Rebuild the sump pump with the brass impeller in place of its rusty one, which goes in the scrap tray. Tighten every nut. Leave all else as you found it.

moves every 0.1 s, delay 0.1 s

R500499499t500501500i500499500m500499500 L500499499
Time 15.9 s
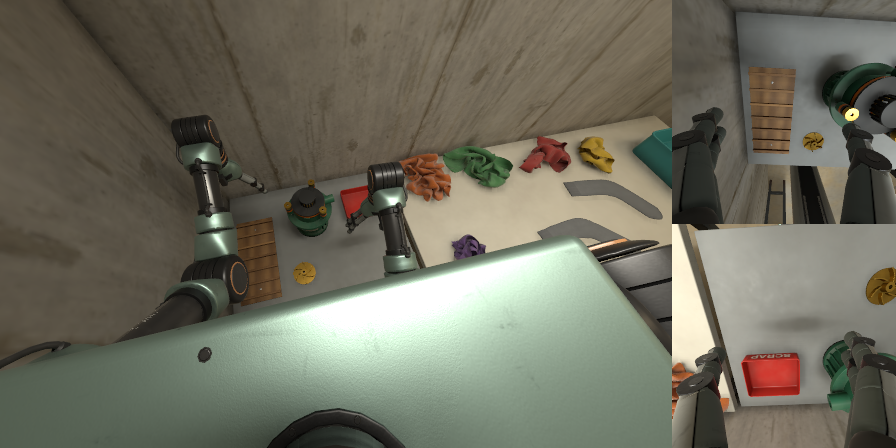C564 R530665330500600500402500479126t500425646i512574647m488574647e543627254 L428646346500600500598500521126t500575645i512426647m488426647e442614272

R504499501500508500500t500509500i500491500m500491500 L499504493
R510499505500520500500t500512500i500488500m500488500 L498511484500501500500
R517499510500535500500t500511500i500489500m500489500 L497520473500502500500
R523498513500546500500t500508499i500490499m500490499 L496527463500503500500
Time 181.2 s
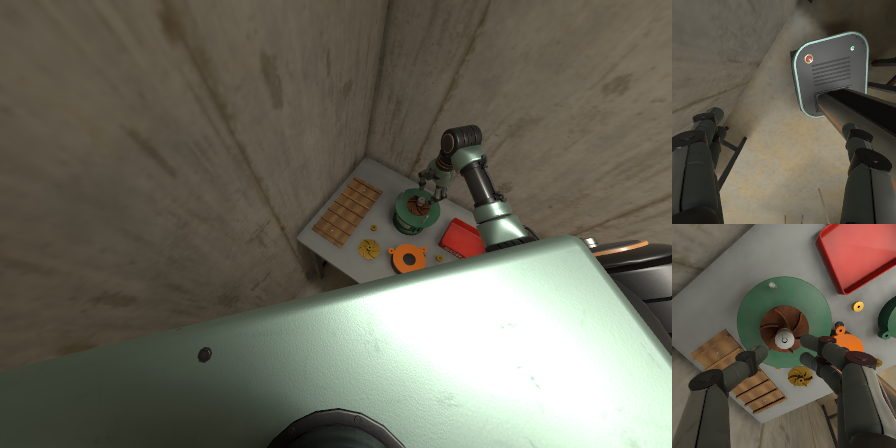C564 R581664357500600500539500408035t500473645i512526647m488525647e594614280 L432704224500600500600500494126t500575646i512426647m488426647e440597162

R501499499
hold
hold
hold
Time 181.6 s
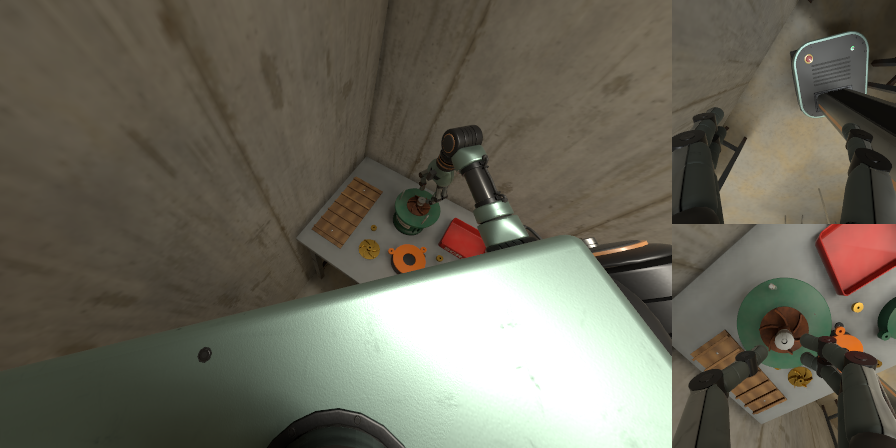C564 R581664357500600500539500408035t500473645i512526647m488526647e594613279 L432704224500600500600500494126t500575646i512426647m488426647e440597162

R498510499500502500500
R497521499500504500500
R497524499
R498519500
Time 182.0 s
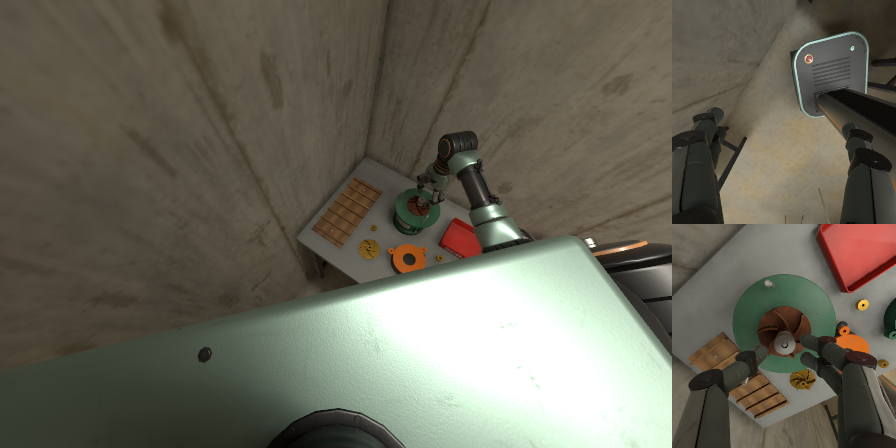C564 R580671357500600500536500407035t500473645i512526647m488526647e592615279 L432704224500600500600500494126t500575646i512426647m488426647e440597162

R499511500
R500503499
hold
R500499499
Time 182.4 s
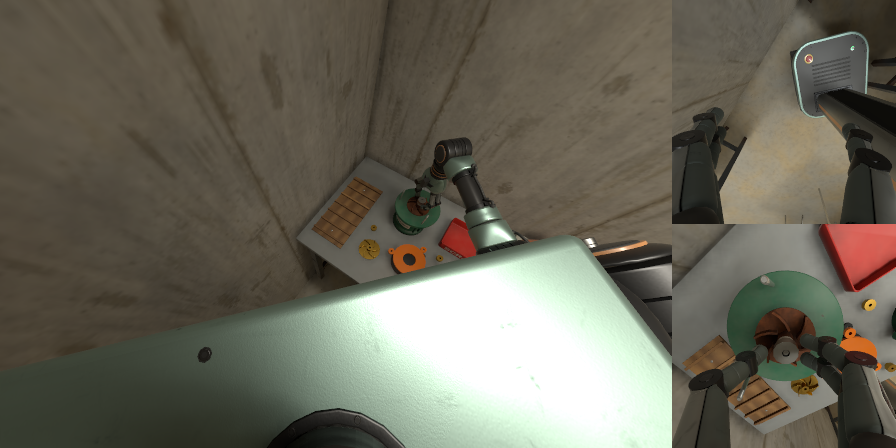C564 R580674357500600500536500407035t500473645i512526647m488526647e591616278 L432704224500600500600500494126t500575646i512426647m488426647e440597162

Rt500504500i500496500m500495500
Rt500512500i500488500m500488500
R500499499500498500500t500505499i500495499m500495499
R499499499500495500500t500502500i500497500m500497500
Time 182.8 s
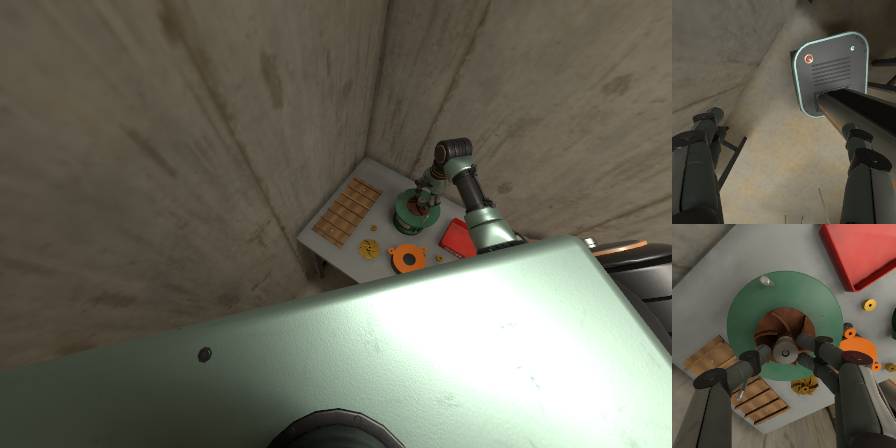C564 R580674357500600500537500407021t500480645i512519647m488519647e591616278 L432704224500600500600500494126t500575646i512426647m488426647e440597162

R499499499500491500500t500502499i500498499m500498499
R499499500500481500500t500512497i500491498m500491498
R499499499500470500500t500520493i500485495m500484495
R499499499500456500500t500523490i500482493m500481493
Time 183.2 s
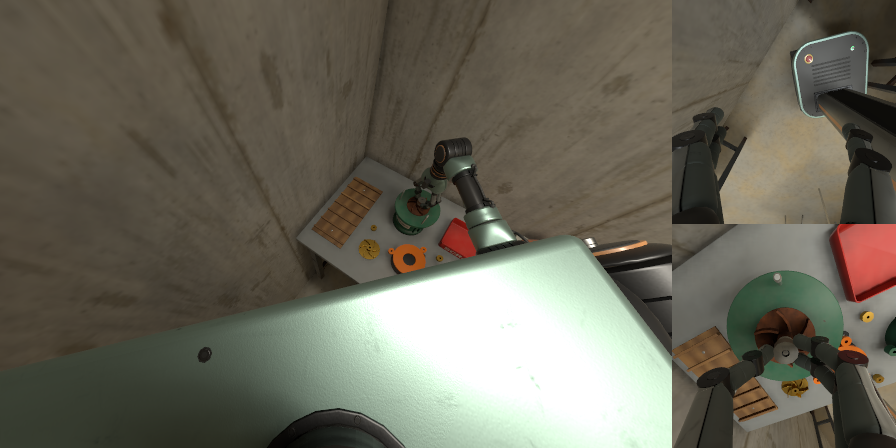C564 R580674357500600500554500416019t500481645i512518646m488518646e590616279 L432704224500600500600500494126t500575646i512426647m488426647e440597162

R499499498500446500500
R499499498500441501500t500520491i500484494m500483494
R499499498500441501500t500515494i500488496m500487495
R500499498500439500500
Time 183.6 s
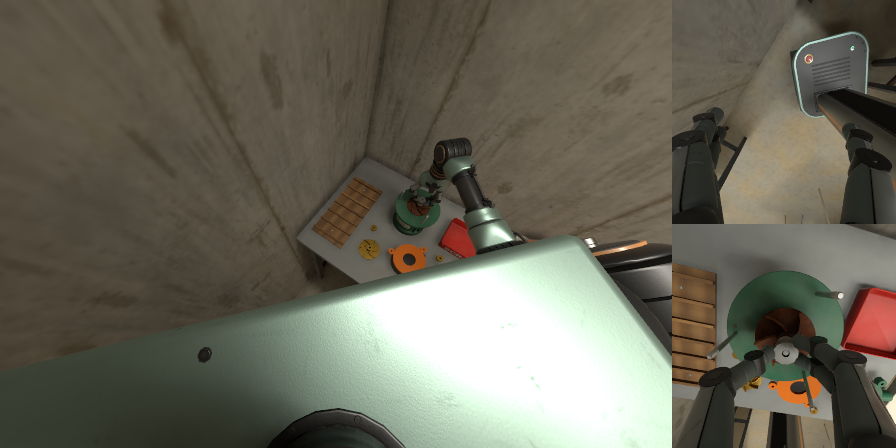C564 R580674357500600499597500474017t500482645i512516646m488518646e590616278 L432704224500600500600500494126t500575646i512426647m488426647e440597162

R500499498500439500500
R500499498500439500500
R500499498500439500500
R501499498500440500500
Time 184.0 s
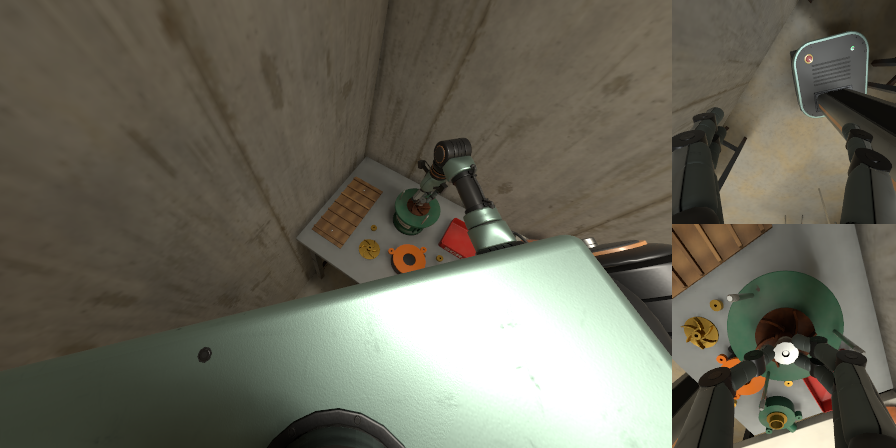C564 R580674356500600499576500565018t500482645i512516646m488518646e590616278 L432704224500600500600500494126t500575646i512426647m488426647e440597162

R501499499500441500500
R501499499500440500500
R501499499500439500500
R501499499500439500500
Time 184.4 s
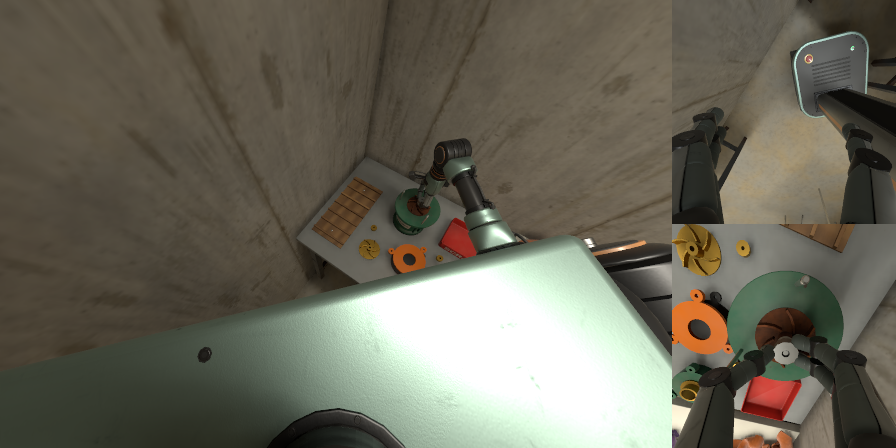C564 R580674356501600500503500600018t500482645i512516646m488518646e591616278 L432704224500600500600500494126t500575646i512426647m488426647e440597162

R501499500500439500500
R501499500500441500500t500517493m500486495
R501499500500440500500t500516493m500487495
R501499500500439500500
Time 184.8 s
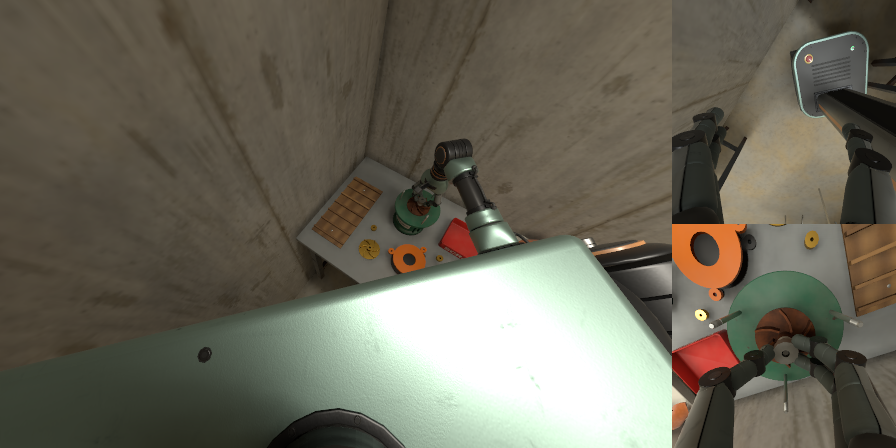C564 R581674356501600500435500576018t500482645i512516646m488518646e591616277 L432704224500600500600500494126t500575646i512426647m488426647e440597162

R500499501499439500500
R500499501499439500500
R500499501500439500500
R500499501501440500500t500518492i500487495m500485494
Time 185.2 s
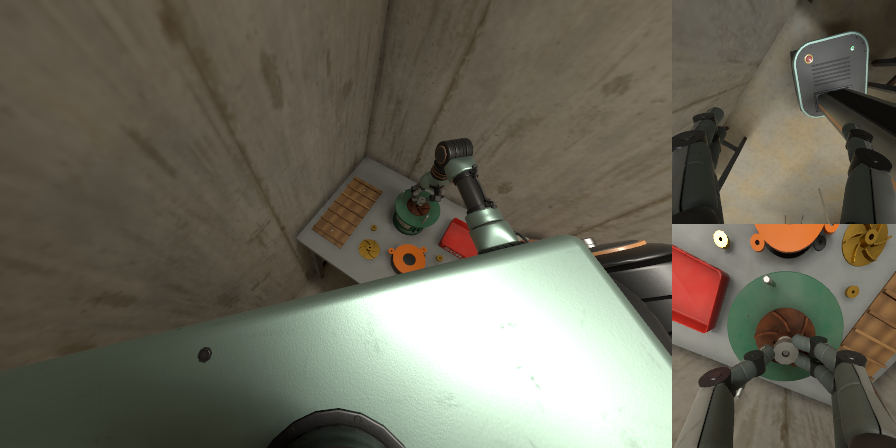C564 R581674357500600500400500492018t500482645i512516646m488518646e591616278 L432704224500600500600500494126t500575646i512426647m488426647e440597162

R499499500500439500500t500516494i500488496m500487496
R499499500500439500500
R499499500500440500500
R499499500500440500500t500516493
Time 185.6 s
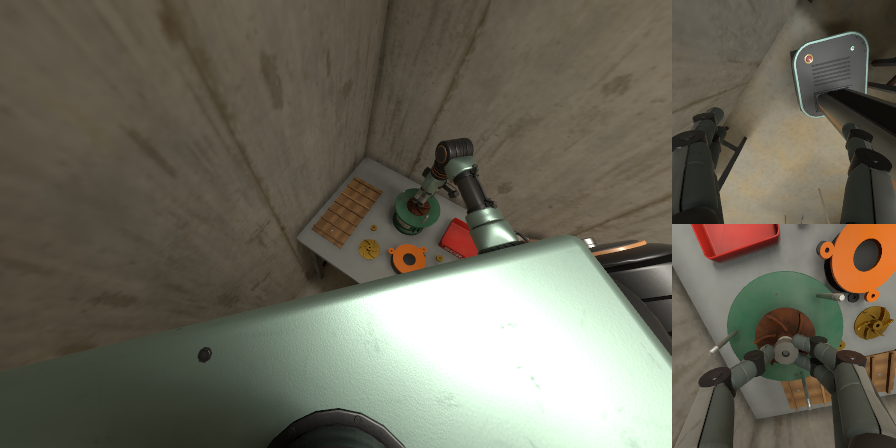C564 R581673357500600500432500427018t500482645i512516646m488518647e591616278 L432704224500600500600500494126t500575646i512426647m488426647e440597162

R499499500500446500500m500486495
R499499500500457500500
R499499499500474500500
R499499499501489500500
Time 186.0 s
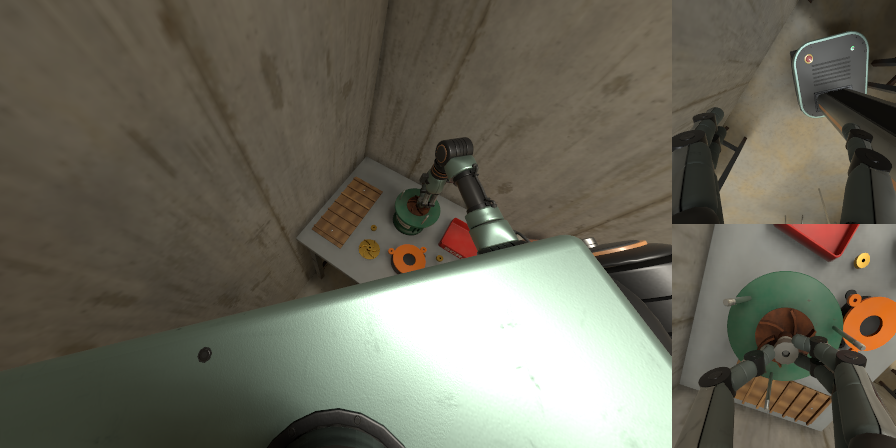C564 R581673357499600500494500400018t500482645i512517646m488518647e591616278 L432704224500600500600500494126t500575646i512426647m488426647e440597162

hold
hold
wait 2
R499499499
hold
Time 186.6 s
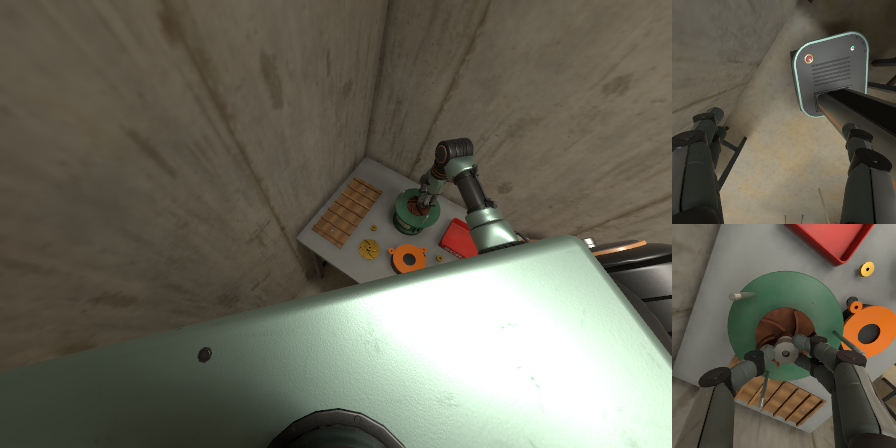C564 R580673357499600501498501400018t500482645i512516646m488518647e591616278 L432704224500600500600500494126t500575646i512426647m488426647e440597162

hold
R499499499500503500500t500510496i500493497m500492497
R499499499500507500500t500502500i500499500m500499500
R499499499500518500500t500499500i500501500m500501500
R499499499500530500500t500498500i500503500m500502500
R500499499500544500500t500497500i500504500m500503500
